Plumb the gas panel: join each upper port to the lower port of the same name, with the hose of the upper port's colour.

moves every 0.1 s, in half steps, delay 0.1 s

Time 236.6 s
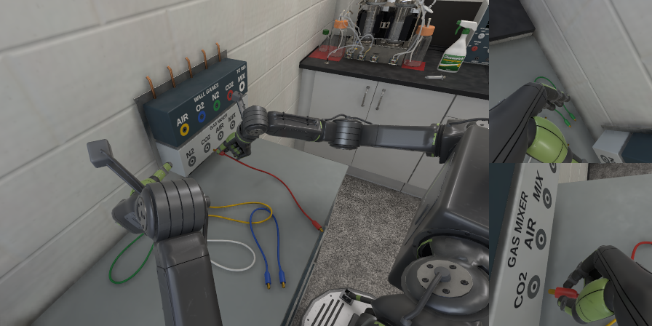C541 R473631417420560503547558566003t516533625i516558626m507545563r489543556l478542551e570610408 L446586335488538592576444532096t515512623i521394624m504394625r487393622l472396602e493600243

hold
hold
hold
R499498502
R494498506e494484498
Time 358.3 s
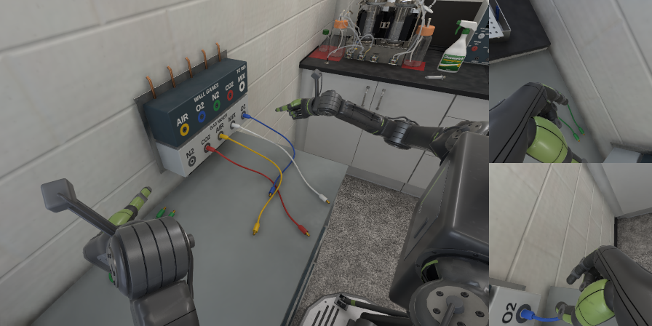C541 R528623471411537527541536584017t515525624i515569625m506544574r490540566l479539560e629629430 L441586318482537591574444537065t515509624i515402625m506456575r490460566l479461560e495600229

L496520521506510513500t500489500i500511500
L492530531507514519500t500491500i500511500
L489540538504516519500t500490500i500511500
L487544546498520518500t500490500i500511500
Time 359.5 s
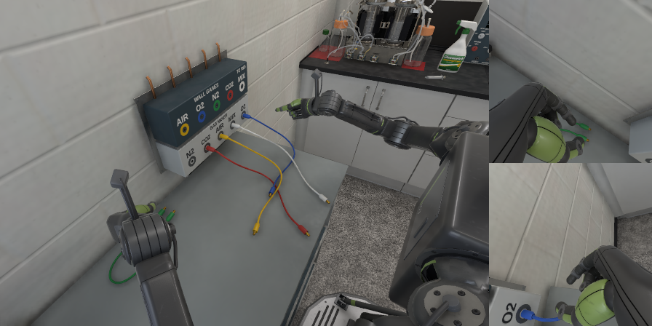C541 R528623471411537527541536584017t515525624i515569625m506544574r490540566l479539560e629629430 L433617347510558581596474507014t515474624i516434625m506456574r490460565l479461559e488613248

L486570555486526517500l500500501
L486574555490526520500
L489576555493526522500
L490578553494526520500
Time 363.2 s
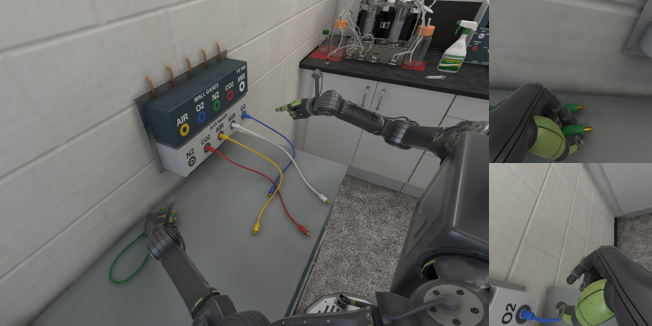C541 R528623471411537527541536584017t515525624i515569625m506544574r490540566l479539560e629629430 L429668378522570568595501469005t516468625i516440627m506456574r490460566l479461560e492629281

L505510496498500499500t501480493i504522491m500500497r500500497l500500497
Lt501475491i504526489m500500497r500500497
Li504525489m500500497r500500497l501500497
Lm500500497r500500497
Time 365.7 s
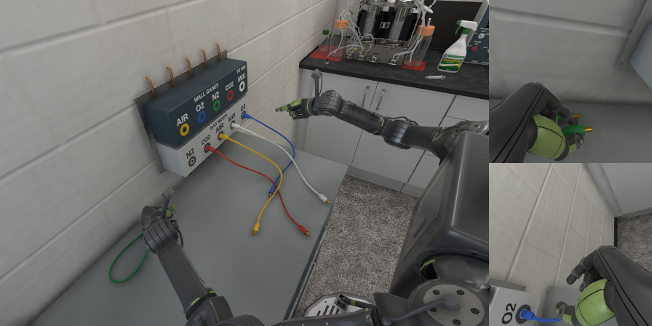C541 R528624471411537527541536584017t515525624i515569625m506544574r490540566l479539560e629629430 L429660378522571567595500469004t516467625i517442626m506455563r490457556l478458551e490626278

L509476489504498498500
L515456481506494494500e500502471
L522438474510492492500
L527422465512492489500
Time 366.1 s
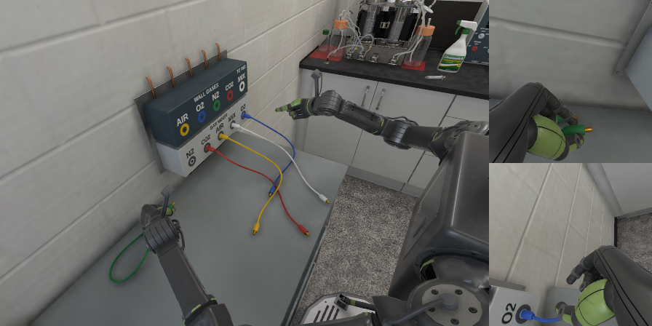C541 R528624471411537527541536584017t515525624i515569625m506544574r490540566l479539560e629629430 L431653375522567571596499472004t516467625i517442626m506455563r490457556l478458551e490626274

L532410461513492487500
L534404462516490486500t501482494i502519493
L534406465516488486500t502479493i503522491
L536404466516488489500t502476491i504525489
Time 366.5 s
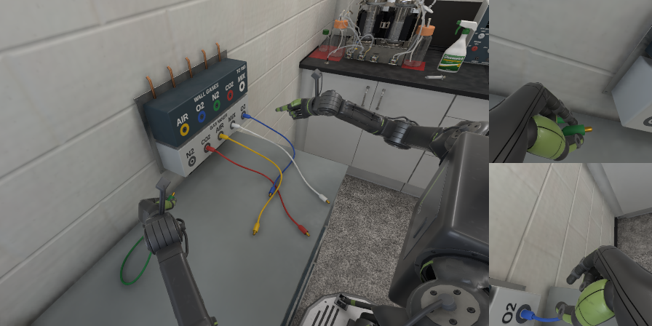C541 R528623471411537527541536584017t515525624i515569625m506544574r490540566l479539560e629629430 L438634368522557579597492479004t516467625i516442626m506455563r490457556l478458551e489623261

L537404469515488491500t502473489i505527487
L538404470515486491500t503470487i506530485
L538400470515486491500t503468485i506532483
L540404471515488491500t503468486
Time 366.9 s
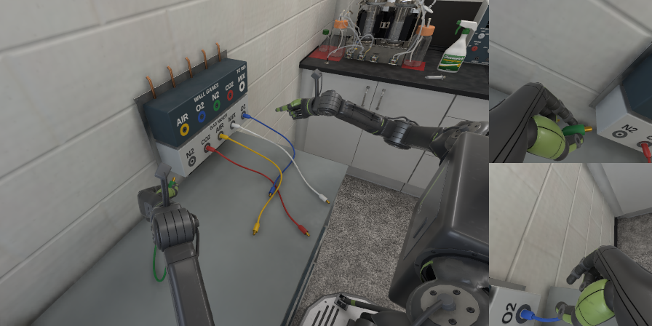C541 R528623471411537527541536584017t515525624i515569625m506544574r490540566l479539560e629629430 L445613362516547587599487488003t516467625i516443626m506455563r490457556l478458551e490619252

L539402473518486490500e499486487
L540402471518486490500t502471488i505529486e497486498
L542404472515486491500t502474490i505527488e493480500
L544406476514486493500t502471488i505529486
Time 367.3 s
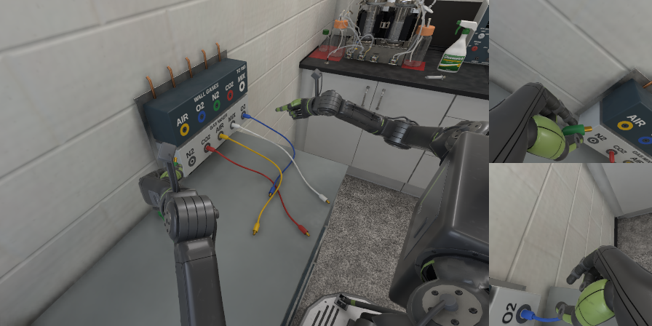C541 R528623471411537527541536584017t515525624i515569625m506544574r490540566l479539560e629629430 L454590355508533594598481498003t515467625i516442626m506455563r490457556l478458551e489614249

L549408484516484494500t502473489i505528487
L558410492516480494500t502481494i504521492m500500499
L566414497516478494500t501484495i503517493
L569418504515476495500t502481494i501520492
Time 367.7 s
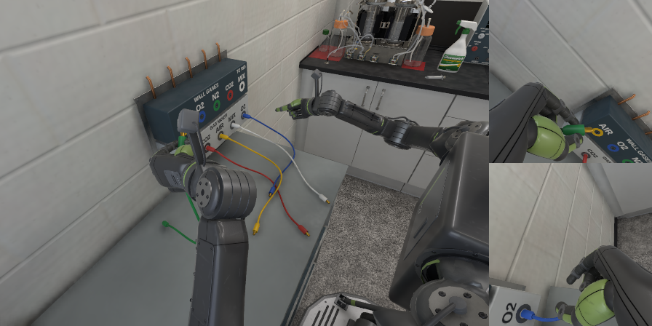C541 R528623471411537527541536584017t515525624i515569625m506544574r490540566l479539560e629629430 L464572353497523597597476509003t514467625i520443627m506455562r490457556l478458551e486610253

L574420507516474498500t504482494i498518493
L576420508516474498500t506478492i501520491m500500501e481428585
L574422510515476495500t506475491i503523490e488398571
L575430513513474494500t506472489i505526488e498380565
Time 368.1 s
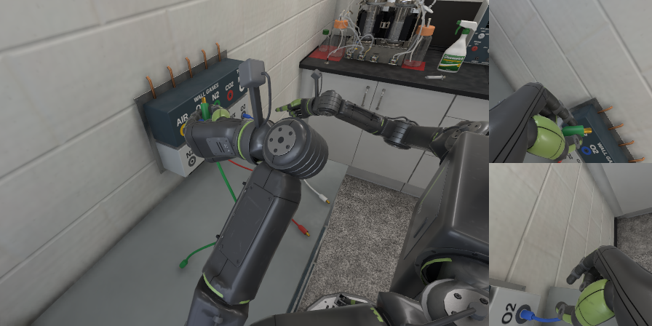C541 R528624471411537527541536584017t515525624i515569625m506544574r490540566l479539560e629629430 L478555355479512597593472524004t514468625i516443626m506455562r490457556l478458551e481598269

L575444517512474496500t505475491i504523490e513372561
L571468529509474494500t505477492i503521491e526360541
L564494537505474492500t504480493i503519493m500500499e545346519
L562518545504472491500t504477492i504521492e565346528
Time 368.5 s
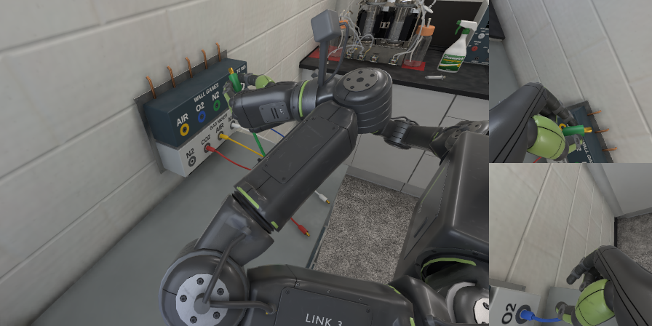C541 R528624471411537527541536584017t515525624i515569625m506544574r490540566l479539560e629629430 L493546360460506592586466539004t515468625i516443626m506455563r490457556l478458551e483570281

L560542551500470488500t504474490i505524489e580366554
L551560554498472484500t504471488i505527487e579402570
L531570551496478483500t505469486i506530485m500500501e564444567
L511580543496484481500t505467485i506531484e546468551
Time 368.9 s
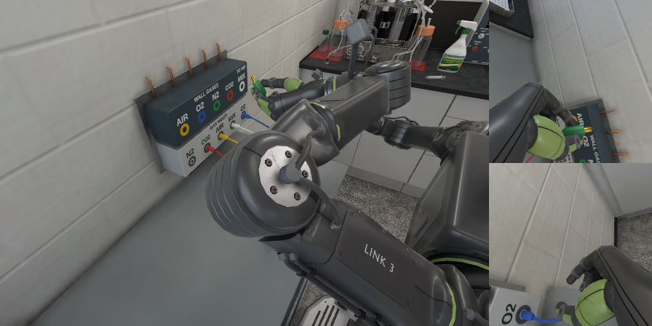C541 R529623471411537527541536584017t515525624i515569625m506544574r490540566l479539560e629629430 L504556371443510581572460556003t515467625i516443626m506455562r490457556l478458551e499542292

L493586533497490479500e532482532
L480592527495494478500e517496525
L477592525495498478500e494520527
L474594526494500477500e479542529
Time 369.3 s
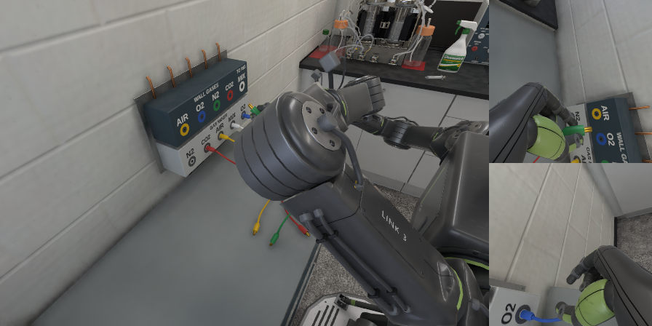C541 R528624471411537527541536584017t515525624i515569625m506544574r490540566l479539560e628629430 L501576379439521576561452563003t515467625i516443626m507455563r490457556l478458551e507538301

L470594528492500478500
L462590526494500480500t504471488i505528486
L455584521493502481500t505468486i506531484
L446580517490506482500e460564500
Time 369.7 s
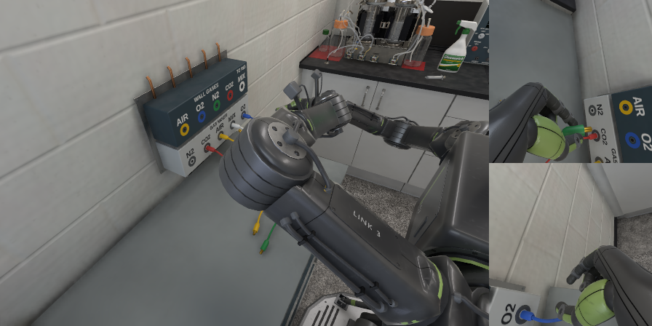C541 R528624471411537527541536584017t515525624i515569625m506544574r490540566l479539560e628629430 L494597386443534575553446565003t515467625i516443626m507455563r490457556l478458551e501548306

L440576516490508482500e460562491
L439572513490506482500
L442568513491504480500
L452558512490502479500
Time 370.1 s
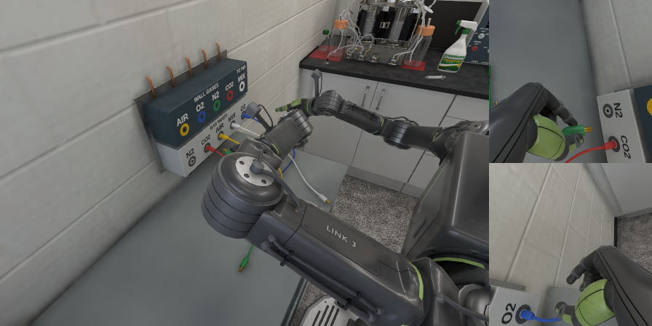C541 R528624471411537527541536584017t515525624i515569625m506544574r490540566l479539560e629629430 L482614390451547574548444567003t515467625i516443626m507455563r490457556l478458551e494560305

L461546508487498475500
L470536507487494472500t504468486i506530484
L473530504487492472500t503476491i504523490m500500499
L470526507489492476500t502483495i503515494
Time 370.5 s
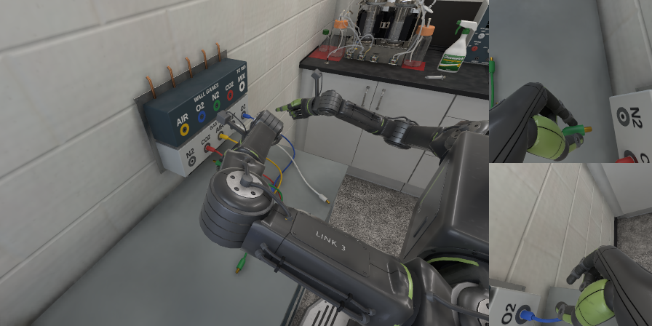C541 R528624471411537527541536584017t515525624i515569625m506544574r490540566l479539560e629629430 L473626392461564566533442575003t515467625i517443626m507455563r490457556l478458551e491569307

L462524514492494483500i502516494
L462518518497496491500
L464512519498498496500
L471506515
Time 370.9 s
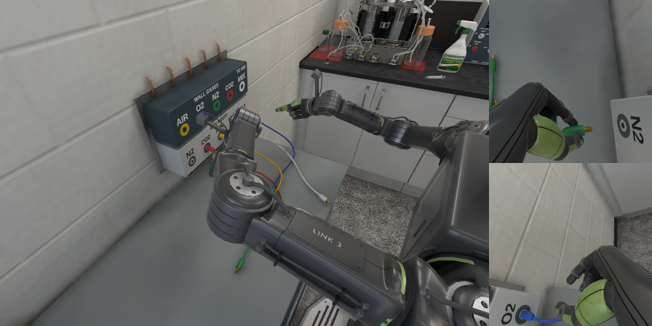C541 R528624471411537527541536584017t515525624i515569625m506544574r490540566l479539560e629629430 L465631396465570562525443578004t515468625i516443626m507455562r490457556l478458551e493574313

L483500508
L492498502
hold
hold
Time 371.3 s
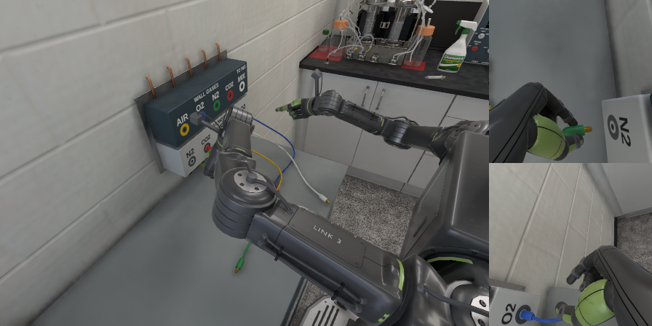C541 R528624471411537527541536584017t515525624i515569625m506544574r490540566l479539560e629629430 L462632398465570562525443578004t515468625i516443626m507455562r490457556l478458551e494575314

hold
hold
hold
L499498494
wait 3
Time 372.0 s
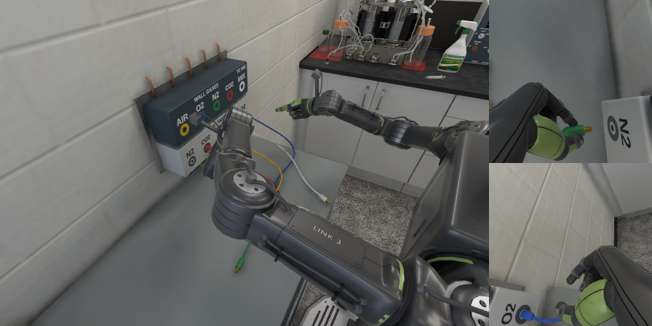C541 R528624471411537527541536584017t515525624i515569625m506544574r490540566l479539560e629629430 L462632397465570562525443578004t515468625i516443626m507455562r490457556l478458551e494575314

R503500495499496502500
R507504493498492503500
R512508489497484505500
R516514486494476506500
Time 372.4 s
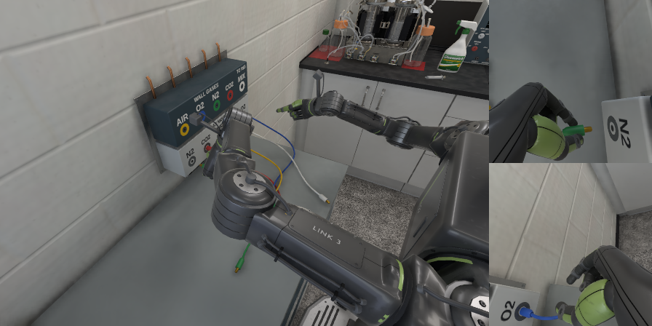C541 R529625470409536520534538586017t515525624i515569625m506544574r490540566l479539560e633629430 L462632397465570562525443578004t515468625i516443626m507455562r490457556l478458551e494575314

R520518484493472507500
R522522481493468507500
R521522478490466508500
R522522481490466508500
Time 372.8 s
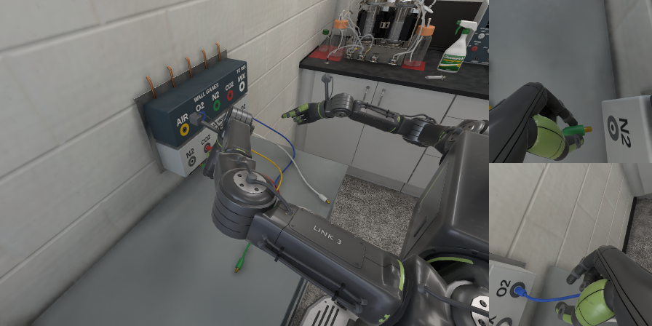C541 R533629466405532500515544588017t515525624i515569625m506544574r490540566l479539560e644626429 L462632397465570562525443578004t515468625i516443626m507455562r490457556l478458551e494575314

R522522481488464507500e557454501
R520522480490464505500
R520522480490466505500
R520522480490468505500
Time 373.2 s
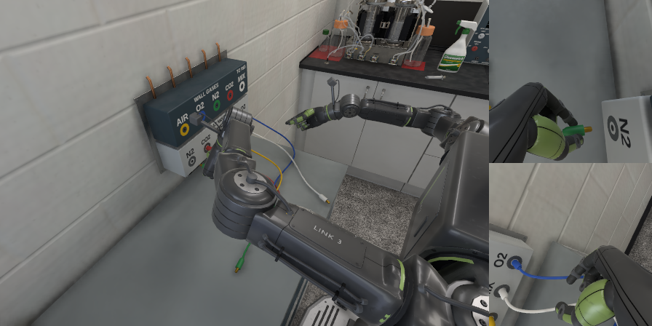C541 R538634461407526473490552585017t515525624i515569625m506544574r490540566l479539560e656617429 L462632397465570562525443578004t515468625i516443626m507455562r490457556l478458551e494575314

R518518483490470505500
R515516484491472503500
R511510486493480503500
R507504490496486502500
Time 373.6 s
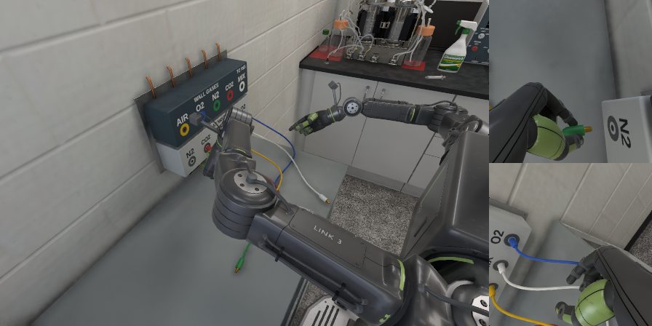C541 R542639458415520452471558576017t515525624i515569625m506544574r490540566l479539560e659614428 L462632397465570562525443578004t515468625i516443626m507455562r490457556l478458551e494575314

R503500492
hold
R500498496
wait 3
R499496494
